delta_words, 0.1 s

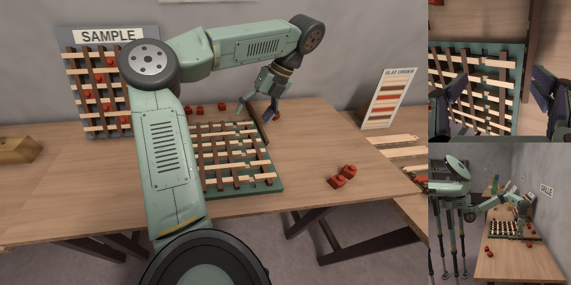R 130 338 443, -33 94 -4, 94 33 11, 98. Base. Head -7 47. Camera 416, 0 73 68, 100 0 0

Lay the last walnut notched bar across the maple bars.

R right 12 down 4 away 16 tipright 1 close 38 E499500
